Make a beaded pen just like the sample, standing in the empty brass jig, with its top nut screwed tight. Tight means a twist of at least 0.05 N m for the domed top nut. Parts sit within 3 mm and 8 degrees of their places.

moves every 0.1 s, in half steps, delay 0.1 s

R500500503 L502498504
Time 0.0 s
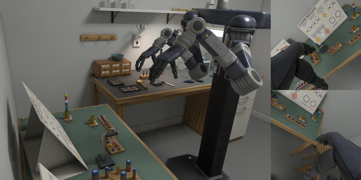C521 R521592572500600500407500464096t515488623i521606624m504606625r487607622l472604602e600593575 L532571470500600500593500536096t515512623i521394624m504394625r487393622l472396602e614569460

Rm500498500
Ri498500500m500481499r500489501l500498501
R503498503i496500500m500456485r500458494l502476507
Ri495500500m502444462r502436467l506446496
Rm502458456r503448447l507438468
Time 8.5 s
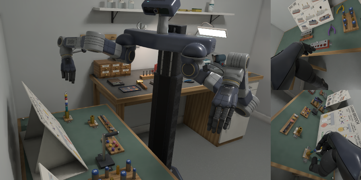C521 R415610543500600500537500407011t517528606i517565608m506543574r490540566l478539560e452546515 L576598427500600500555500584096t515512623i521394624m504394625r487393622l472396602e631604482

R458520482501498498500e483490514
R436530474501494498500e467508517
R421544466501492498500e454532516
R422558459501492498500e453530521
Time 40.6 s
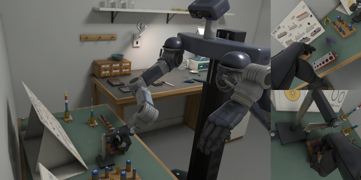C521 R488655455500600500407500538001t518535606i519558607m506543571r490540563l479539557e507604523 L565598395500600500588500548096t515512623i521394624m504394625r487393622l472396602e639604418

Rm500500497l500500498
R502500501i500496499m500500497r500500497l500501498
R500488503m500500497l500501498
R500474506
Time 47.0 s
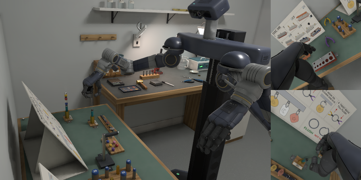C521 R449615509501600499417500444009t517530607i518564608m506543574r490540566l478539559e490598595 L565598396500600500588500548096t515512623i521394624m504394625r487393622l472396602e639604418

R549520415502490501500e484500442
R549542415500492500500e491510443
R547556421500492500500e497520445
R545562426500492500500e503526447
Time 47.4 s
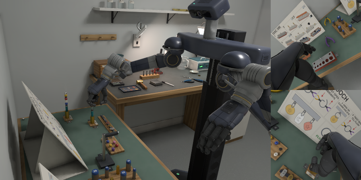C521 R459621490500600500421500439010t517529607i518565608m506543574r490540566l478539559e487596582 L565598395500600500588500548096t515512623i521394624m504394625r487393622l472396602e639604418

R543566429497492500500e506526447
R542568430497492500500
R538562438500492500500
R530550452500494500500
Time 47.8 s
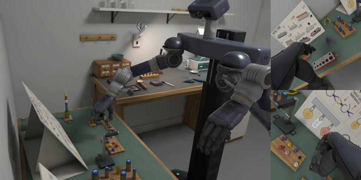C521 R469637474500600500425500434010t517529607i518565608m506543574r490540566l478539559e488602570 L565598395500600500588500548096t515512623i521394624m504394625r487393622l472396602e639604418

R519532472499496502500
R509512489
hold
hold
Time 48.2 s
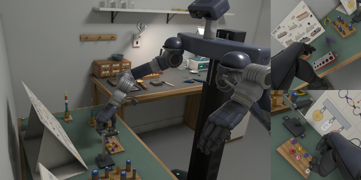C521 R472642468500600500427500432010t517529607i518565608m506543574r490540566l478539559e489605564 L565598395500600500588500548096t515512623i521394624m504394625r487393622l472396602e639604418

hold
hold
R503518500
R505536497
R507544495498500499500e508516499
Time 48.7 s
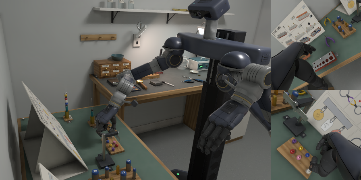C521 R472645468500600500427500432010t517529607i518565608m506543574r490540566l478539559e490606564 L565598395500600500588500548096t515512623i521394624m504394625r487393622l472396602e639604418

R505544497
R502536501
R502522501
R500510503
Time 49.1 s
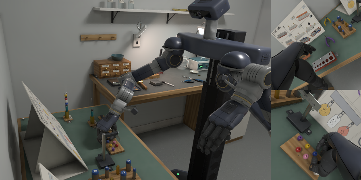C521 R473654467500600500427500432010t517529607i518565608m506543574r490540566l478539559e492610564 L565598395500600500588500548096t515512623i521394624m504394625r487393622l472396602e639604418

hold
hold
Rt500505500i500496500
Ri500495500
hold
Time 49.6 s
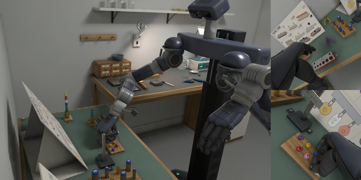C521 R473655467500600500427500432009t517530607i518564608m506543574r490540566l478539559e492611564 L565598395500600500588500548096t515512623i521394624m504394625r487393622l472396602e639604418

Ri501495500
Rt500497500i501495500
Rt500498499i500499499
Rt500501498i500498498m500500499r500500499l501500499
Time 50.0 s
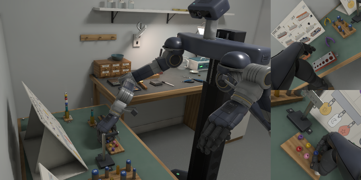C521 R473655467500600500427500432004t517533607i518559608m506543574r490540566l478539559e492611564 L565598395500600500588500548096t515512623i521394624m504394625r487393622l472396602e639604418

Rt500503498i500498498m500500497r500500497l501501497
Rt501504499i501497499
Ri501496499m500500497r500500497
Rm500500497r500500497l500500498
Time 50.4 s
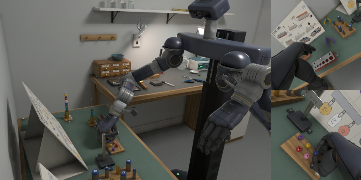C521 R473655467500600500427500432003t517533606i518558607m507543572r490540563l479540557e492611564 L565598395500600500588500548096t515512623i521394624m504394625r487393622l472396602e639604418

Rt500503499m500500497l500500498
Rt500504498i500496498m500500497r500500497l500500498
R503496503m500500497l500501498
R502486501
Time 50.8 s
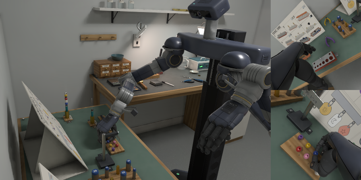C521 R473655467500600500427500432002t518533606i519558608m507543568r490540560l479540554e492611564 L565598395500600500588500548096t515512623i521394624m504394625r487393622l472396602e639604418

R499474504m500501498r500501498l500501498
R497454510
R492438519e484472510
R480430538t500503499m500500499r500502499e482468527
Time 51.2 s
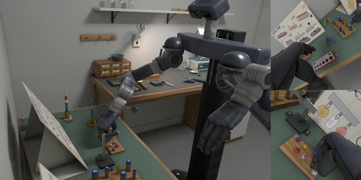C521 R473649467500600500427500432003t518534606i518558608m507544565r490541558l478541552e491609565 L565598395500600500588500548096t515512623i521394624m504394625r487393622l472396602e639604418

R470428556e485470542
R465426565e487470546
R465428565e489472546
R464432567e494472547
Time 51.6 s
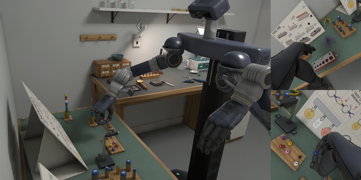C521 R467633478500600499427500432003t518533606i518558608m507544565r490543557l478541552e488602573 L565598395500600500588500548096t515512623i521394624m504394625r487393622l472396602e639604418

R461436570e497474550
R459444575e501478551
R457454581e506484555
R454466584e511490554
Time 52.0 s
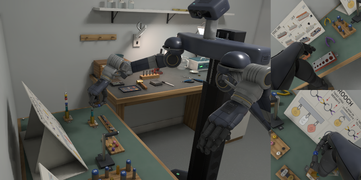C521 R457618496500600499427500432003t518533606i518558608m507544565r490543557l478541552e488596588 L565598395500600500588500548096t515512623i521394624m504394625r487393622l472396602e639604418

R455476583e515498553
R463486568e513498540
R474496549
R485498527
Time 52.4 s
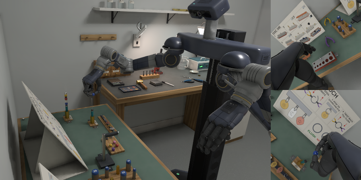C521 R448614511500600499427500432003t518533606i518558608m507544565r490543557l478541552e490595596 L565598396500600500588500548096t515512623i521394624m504394625r487393622l472396602e639604418

hold
hold
hold
R504514498497500503500
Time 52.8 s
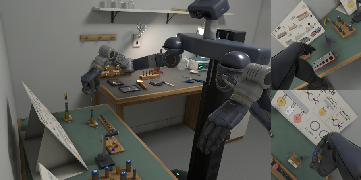C521 R446614514500600499427500432003t518533606i518558608m507544565r490543557l478541552e491596598 L565598395500600500588500548096t515512623i521394624m504394625r487393622l472396602e639604418

R507526495495500506500
R505522497
R503512500
R502510501499500502500
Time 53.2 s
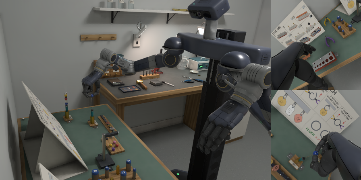C521 R447618513498600497427497432003t518533606i518558608m507544565r490543557l478541552e493599599 L565598395500600500588500548096t515512623i521394624m504394625r487393622l472396602e639604418

R502512501
R502516501
R500520503
R500532503498500499500
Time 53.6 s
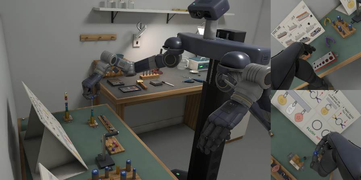C521 R447621513497600497427496432003t518533606i518558608m507544565r490543557l478541552e494602599 L565598395500600500588500548096t515512623i521394624m504394625r487393622l472396602e639604418

R500542503495500496500e516524506
R503548503494500495500e519528508
R503548503494500495500e520530504
R502538501495500496500e514522502
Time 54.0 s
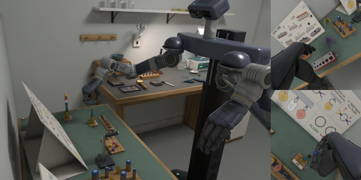C521 R447630513500600494427496432003t518533606i518558608m507544565r490543557l478541552e497607600 L565598395500600500588500548096t515512623i521394624m504394625r487393622l472396602e639604418

R502522501
R502510501
hold
hold
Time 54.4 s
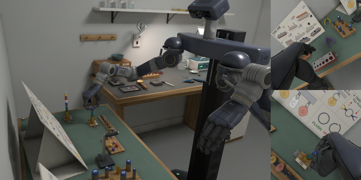C521 R447635513501600492427496432003t518533606i518558608m507544565r490543557l478541552e499610601 L565598395500600500588500548096t515512623i521394624m504394625r487393622l472396602e639604418

Rt499502499i500497499
Rt500501500i500499500
Rt500499500i500501500
Rt501497501i500502500
Rt500496500i499503500
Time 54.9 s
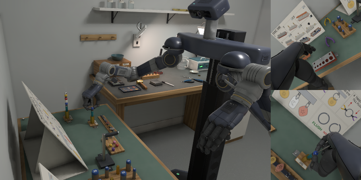C521 R447635513501600492427496432004t518533607i518559608m507544565r490543557l478541552e499610601 L565598395500600500588500548096t515512623i521394624m504394625r487393622l472396602e639604418

Rt500495500i499504500
Rt499497500i499505500m500499504r500500503l500500502
Rt500499500m500500506r500500504l501498505
Rm500499507r500499504l500499504
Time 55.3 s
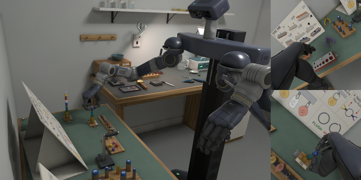C521 R447636513501600492427496432011t517528607i518564608m507544567r490543558l478541553e499610601 L565598395500600500588500548096t515512623i521394624m504394625r487393622l472396602e639604418

Rm500500506r499500503
Rr500498504l500500502
hold
Rr500498504
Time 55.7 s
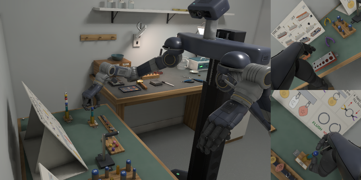C521 R447636513501600492427496432011t518528607i517565608m507543573r490541563l478540557e499610601 L565598395500600500588500548096t515512623i521394624m504394625r487393622l472396602e639604418

R500496503r500500502l500500501
R500478503r500500501l500500501
R502456501
R503434500
